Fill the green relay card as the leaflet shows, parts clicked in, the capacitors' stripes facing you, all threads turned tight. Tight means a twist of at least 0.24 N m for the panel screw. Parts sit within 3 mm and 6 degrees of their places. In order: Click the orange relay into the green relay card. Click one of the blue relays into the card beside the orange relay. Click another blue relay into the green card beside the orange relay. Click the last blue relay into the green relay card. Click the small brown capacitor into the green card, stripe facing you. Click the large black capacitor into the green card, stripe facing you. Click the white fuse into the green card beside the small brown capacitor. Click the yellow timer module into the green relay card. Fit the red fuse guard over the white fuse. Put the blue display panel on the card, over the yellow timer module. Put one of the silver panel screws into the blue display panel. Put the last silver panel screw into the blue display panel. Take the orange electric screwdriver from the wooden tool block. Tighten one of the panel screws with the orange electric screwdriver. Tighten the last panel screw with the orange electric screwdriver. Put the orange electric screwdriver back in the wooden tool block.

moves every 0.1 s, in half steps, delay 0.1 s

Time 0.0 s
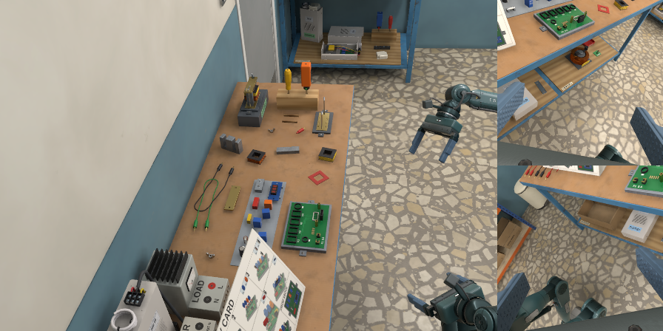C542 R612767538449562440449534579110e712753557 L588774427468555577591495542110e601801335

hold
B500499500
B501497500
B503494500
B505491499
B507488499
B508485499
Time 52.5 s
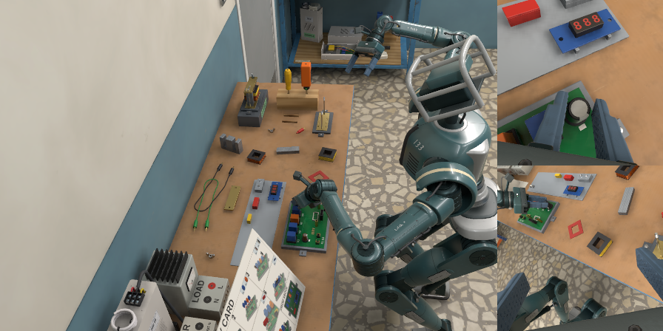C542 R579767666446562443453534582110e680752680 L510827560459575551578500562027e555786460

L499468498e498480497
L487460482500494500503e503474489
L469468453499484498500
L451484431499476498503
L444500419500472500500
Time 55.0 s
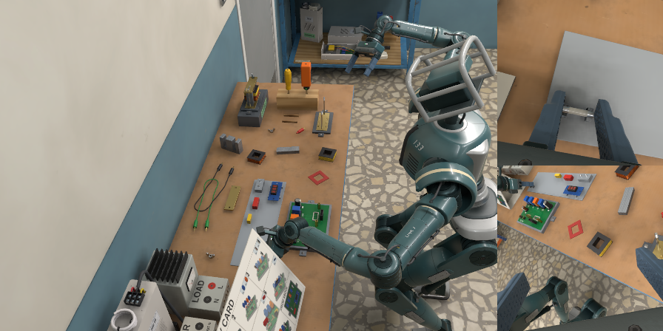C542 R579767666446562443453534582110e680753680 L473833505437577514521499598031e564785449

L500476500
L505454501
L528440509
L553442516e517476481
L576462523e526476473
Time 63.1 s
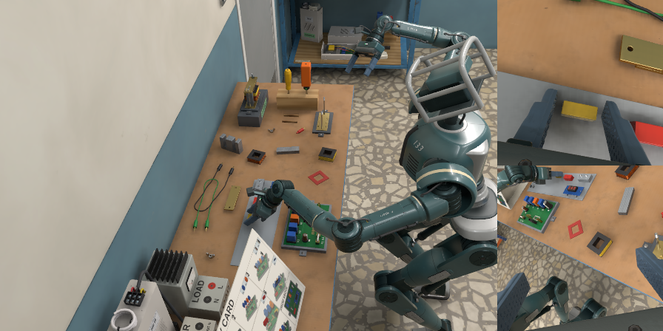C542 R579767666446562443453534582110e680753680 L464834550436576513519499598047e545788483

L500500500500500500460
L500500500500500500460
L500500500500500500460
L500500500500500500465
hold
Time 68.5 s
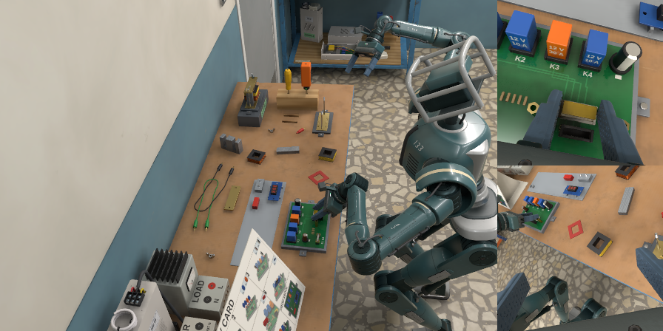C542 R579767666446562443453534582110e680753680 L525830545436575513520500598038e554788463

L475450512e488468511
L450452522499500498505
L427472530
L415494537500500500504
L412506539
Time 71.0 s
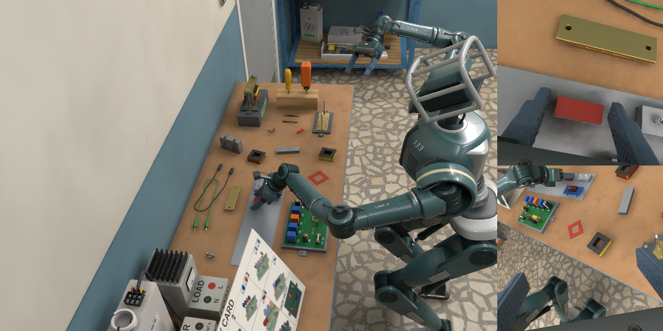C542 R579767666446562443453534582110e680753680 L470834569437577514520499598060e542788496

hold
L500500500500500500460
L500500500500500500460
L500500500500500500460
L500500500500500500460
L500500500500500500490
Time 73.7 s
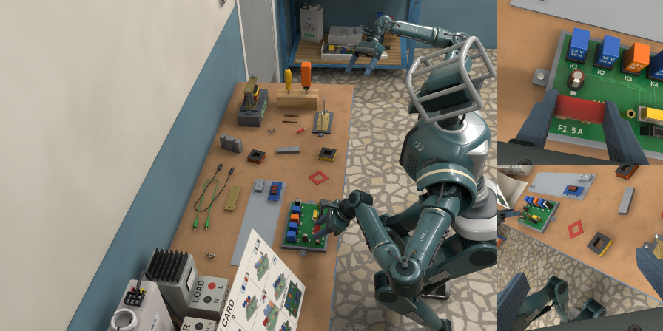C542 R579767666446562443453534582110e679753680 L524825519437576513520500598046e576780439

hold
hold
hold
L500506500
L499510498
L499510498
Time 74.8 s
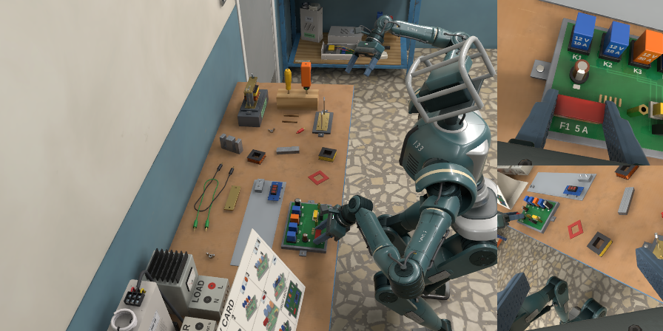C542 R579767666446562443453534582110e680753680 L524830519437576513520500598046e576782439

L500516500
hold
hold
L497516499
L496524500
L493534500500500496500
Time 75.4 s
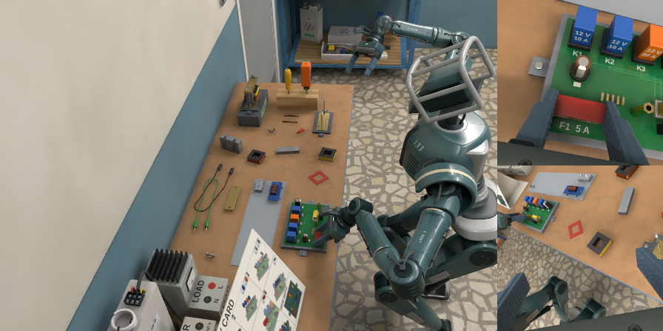C542 R579767666446562443453534582110e680753680 L524832519436576513521500598046e576783439

L491540501
L489540501
L491538501
L493528500
L496518500500500496500
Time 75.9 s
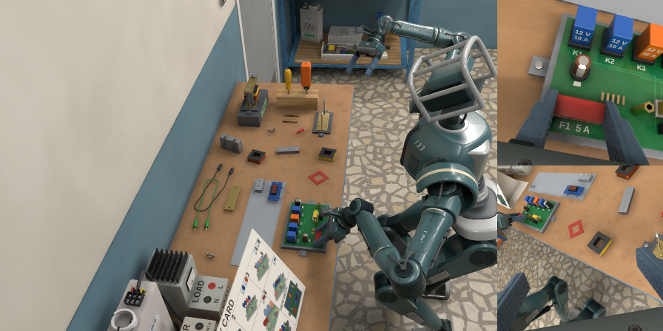C542 R580767666446562443453534581110e680753680 L524832519436575513521500598046e576783439

L499506498e498492501
L502496499500500500500
L502494499
hold
hold
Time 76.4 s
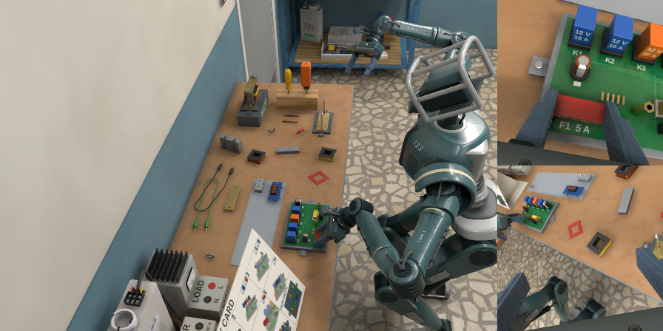C542 R579767666446562443453534582110e680753680 L524832519436576514521500598046e576782439

hold
L502494499500500500510
L502494499500500500509
hold
hold
L500496500
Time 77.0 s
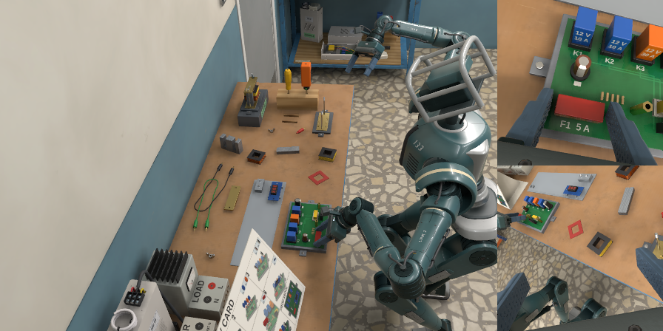C542 R579767666446562443453534582110e680753680 L524832519436576514521500598056e577782439

L498478501
L497458506500498500506
L484446528499498498500
L473448553500500496509
L461468573500500496500
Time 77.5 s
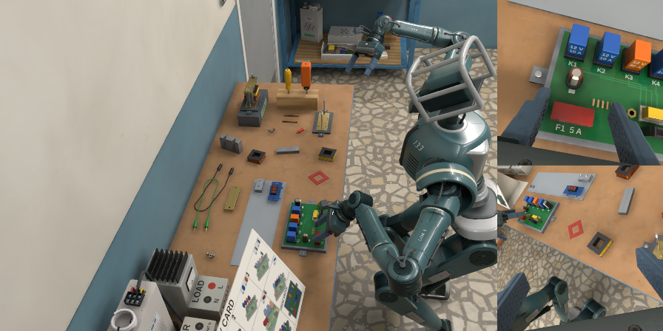C542 R579767666446562443453534582110e680753680 L523824521436576513520500598061e573780441

L456490585500500496509e418498582
L455500590500500496500
L455502590500500496508
L455502590500500496500
L453502591500502496509
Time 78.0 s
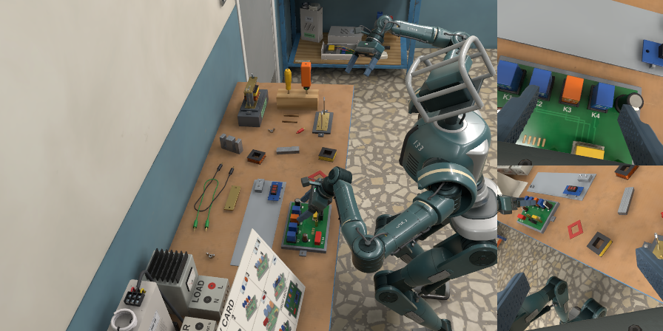C542 R579767666446562443453534582110e680753680 L512820543440579513520499598086e553780462

L454502593500502496500
L455502590500500496509
L454502589498500497500
L454504589498500497506
L459518581501500497500
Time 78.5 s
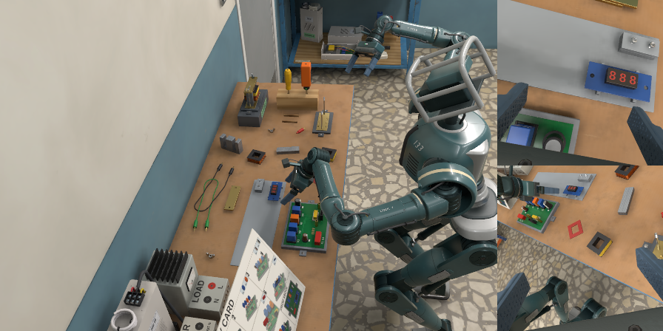C542 R579767666446562443453534582110e680753680 L499820568444582512520500598104e543781488

L465532568501500497500
L479542540
L491542517
L497528502
hold
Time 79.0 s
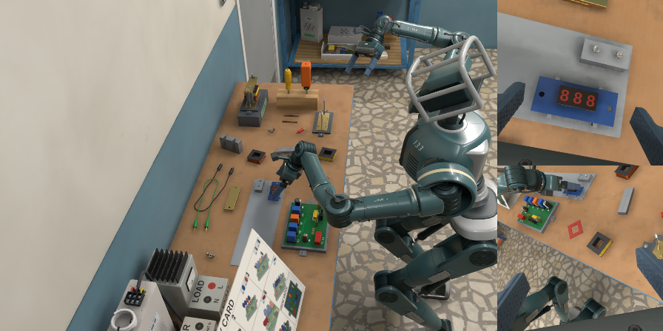C542 R579767666446562443453534582110e680753680 L492828583447584511520500598109e542785504

hold
hold
L501514497500502500500
L502526496
L502530496
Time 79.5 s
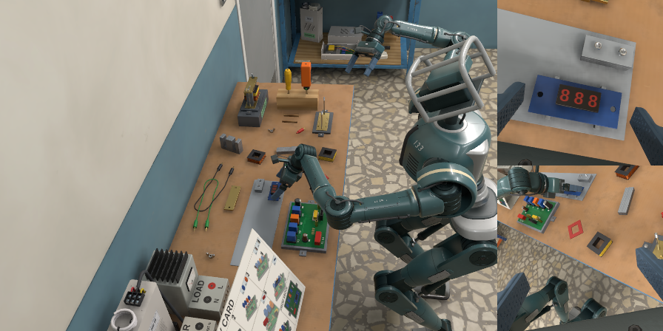C542 R579767666446562443453534582110e680753680 L492831582446584512521499598109e542786504

L499524498
L499516498
hold
hold
L500498500500500500460
L500498500500500500460
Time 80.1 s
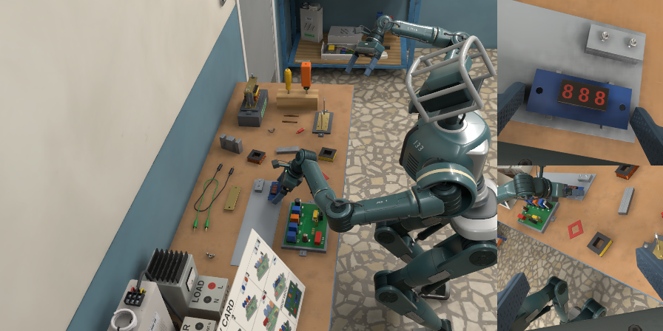C542 R579767666446562443453534582110e680753680 L492835582446584512521499598109e542788503

L500500500500500500460
L500500500500500500460e498492501
L500496500500500500490
L500476500500500500490
L502454496500500500490
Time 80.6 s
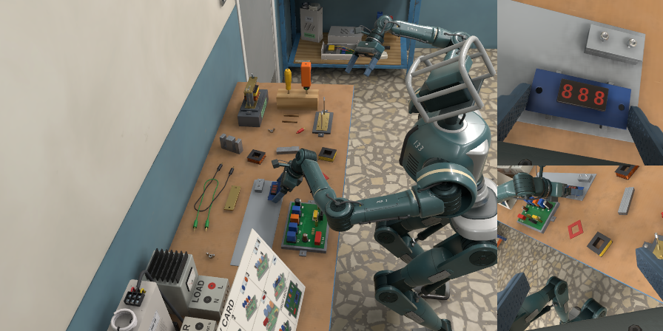C542 R579767666446562443453534582110e680753680 L492835582446584512521499598099e542787503

L517438481
L537438460
L557454442
L569478431
L572490424
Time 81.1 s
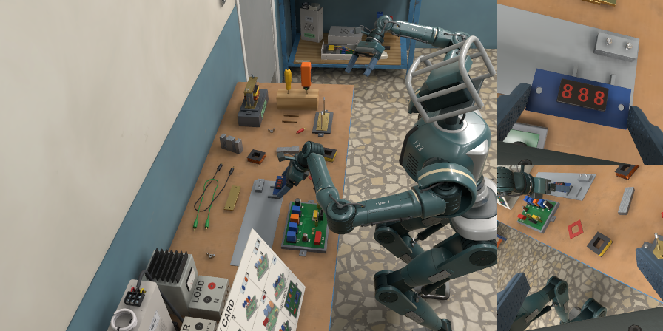C542 R579767666446562443453534581110e680753680 L500821574446583512521499598099e542781494

L574492423
L575492425
L573494426
L571498427e530492432
L565504433
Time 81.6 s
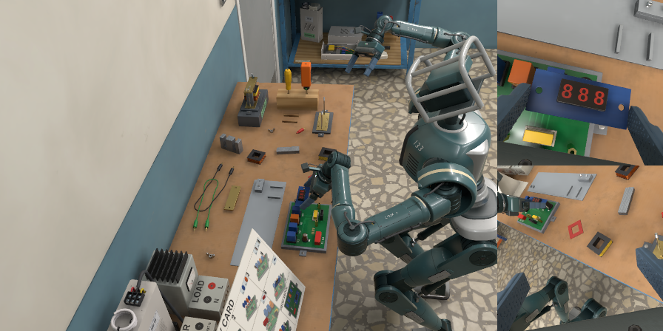C542 R579767666446562443453534581110e680753680 L519819554446583512521500598099e547781473

L545520454
L522534478
L506528494
hold
hold
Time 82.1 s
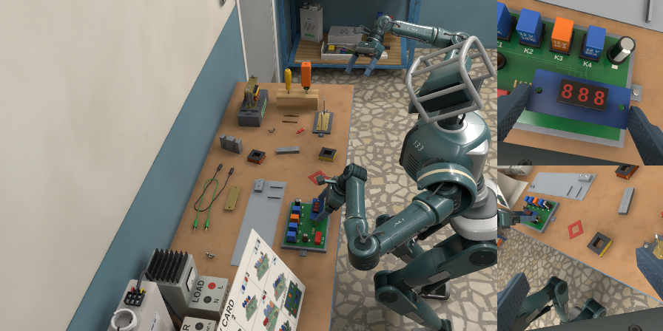C542 R579767666446562443453534582110e680753680 L529824544446583512521500598099e553782463

hold
L503506501
L504510500499500498500
L503510501
L500506500
L500506500
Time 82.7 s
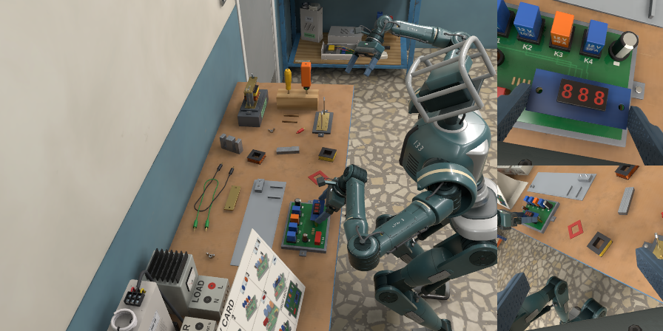C542 R579767666446562443453534582110e680753680 L529826544447584511521500598099e553783463

L500508500
L498514501
L497522499
L496530500501500497500
L493540500
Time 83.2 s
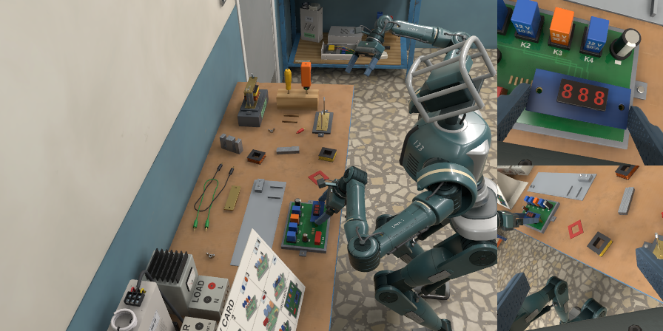C542 R579767666446562443453534582110e680753680 L529827544446583512521500598099e553784463

L491542501
L491540501
L496528500
L497518499499500494500
L500506500
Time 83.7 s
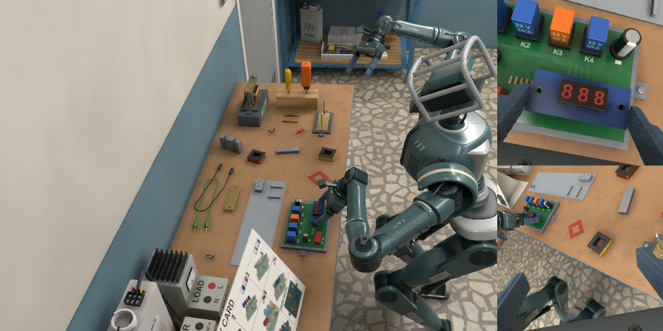C542 R579767666446562443453534582110e680753680 L529828544445583512521500598099e553785463

L502496499499500498500
L502494499
hold
hold
hold
L502494499499500498510
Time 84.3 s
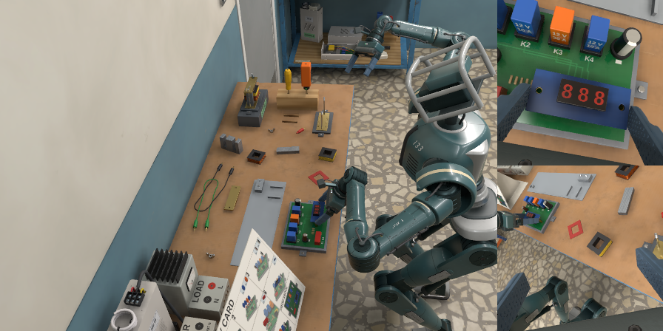C542 R579767666446562443453534582110e679753680 L529828544446583511521500598099e553785463

hold
hold
hold
L500498500
L498480504e496484500
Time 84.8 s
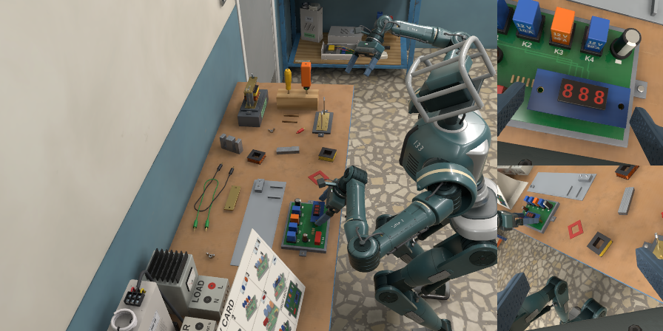C542 R579767666446562443453534582110e680753680 L530827544447584511520500598109e553784463

L492462509501502502487e493478508
L469468530501506502500e486482520
L445486552502510503476
L429496566503512505500
L427500570503514505482
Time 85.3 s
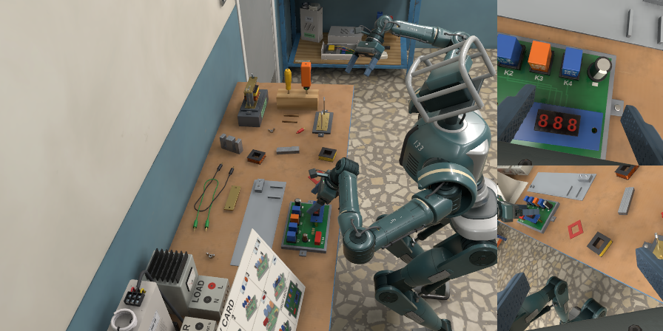C542 R579767666446562443453534582110e680753680 L521821552446583515526499597085e550781468

L426502572501514506500
L428504571501514506484
L427504570503514505500
L427504570503514505484e484498557
L427502570504514507500
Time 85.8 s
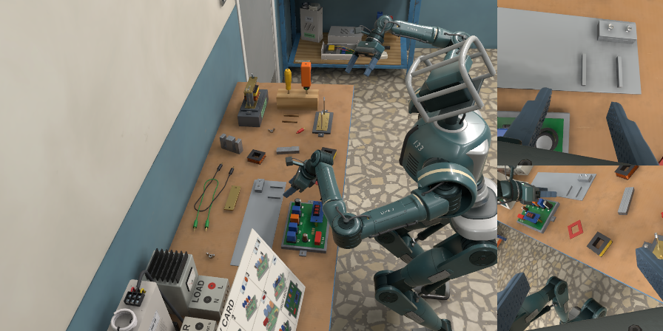C542 R579767666446562443453534582110e680753680 L501821571445580523538499593054e544782483

L426502572504514507484
L428504571503514505500
L427504570501512506485
L432508567501512506500
L440516560503512505497
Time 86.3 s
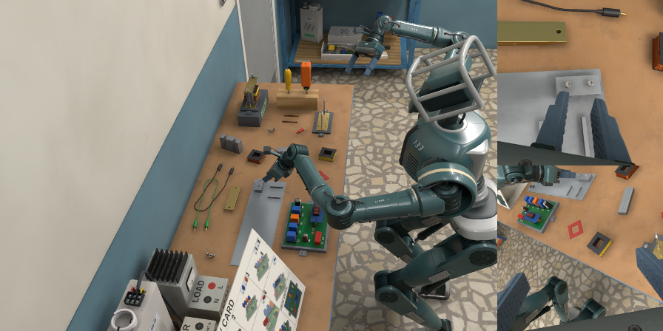C542 R579767666446562443453534582110e680753680 L482821590444577531548499588022e541782501

L462528538502508503500
L482536517
L495526503501502502500
hold
hold
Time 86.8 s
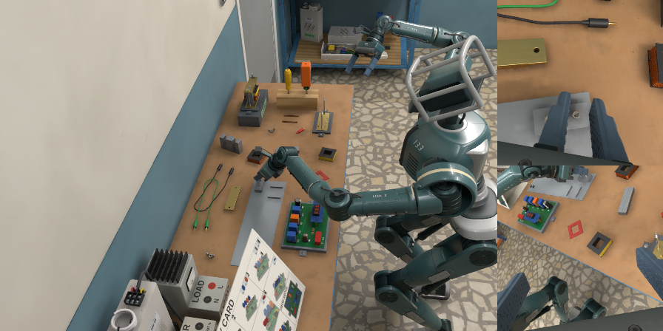C542 R579767666446562443453534582110e680753680 L475827597445575535553499585021e542786512

hold
L501510502
L503520501
L503522501
L500518500
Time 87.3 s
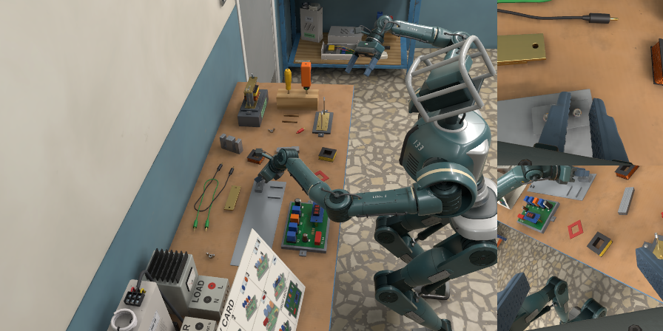C542 R579767666446562443453534582110e680753680 L475830597445575535553499585021e542787512

hold
hold
L500500500500498500479
hold
hold
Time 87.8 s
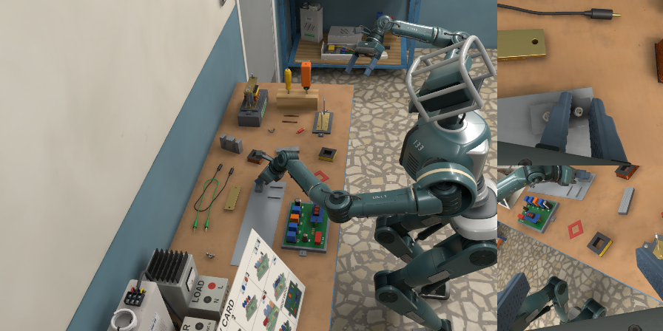C542 R579767666446562443453534582110e680753680 L475832597444575535552499585015e543788512

hold
hold
hold
L500496500
L502478499
L506460494
